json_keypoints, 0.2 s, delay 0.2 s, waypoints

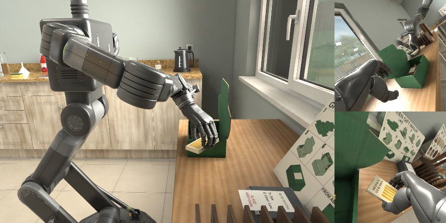R 446 -157 869, 2 -2 -100, 78 -62 3, 50, tips 15 14 124, 21 80 125, 4 80 125, -13 80 121, -27 77 109. L 393 272 911, 38 -55 -74, -43 61 -67, 51, tips 15 -14 125, 21 -80 125, 4 -80 125, -12 -80 122, -27 -82 109. Base. Camera 373 -920 1216, -6 95 -29, 100 6 -3
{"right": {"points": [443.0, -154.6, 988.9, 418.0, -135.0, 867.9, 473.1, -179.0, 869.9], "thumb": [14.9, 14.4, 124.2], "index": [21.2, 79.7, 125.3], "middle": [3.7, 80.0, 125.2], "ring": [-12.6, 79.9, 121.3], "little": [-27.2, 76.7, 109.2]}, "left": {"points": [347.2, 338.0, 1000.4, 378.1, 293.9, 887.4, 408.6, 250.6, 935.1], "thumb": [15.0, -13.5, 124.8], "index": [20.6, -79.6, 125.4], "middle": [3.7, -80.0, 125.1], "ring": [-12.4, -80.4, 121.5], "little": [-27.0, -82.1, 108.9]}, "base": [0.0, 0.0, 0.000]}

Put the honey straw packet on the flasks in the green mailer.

{"right": {"points": [450.0, -70.0, 996.6, 426.7, -61.3, 875.8, 479.3, -81.3, 877.4], "thumb": [15.2, 26.1, 123.0], "index": [21.1, 73.6, 124.7], "middle": [3.8, 77.3, 124.2], "ring": [-12.4, 77.1, 121.8], "little": [-27.1, 77.2, 109.3]}, "left": {"points": [348.6, 336.7, 1001.3, 378.4, 293.8, 887.5, 409.0, 249.5, 934.8], "index": [20.6, -79.5, 125.4], "middle": [3.7, -79.8, 125.1], "ring": [-12.5, -80.2, 121.5], "little": [-27.0, -81.4, 108.9]}}
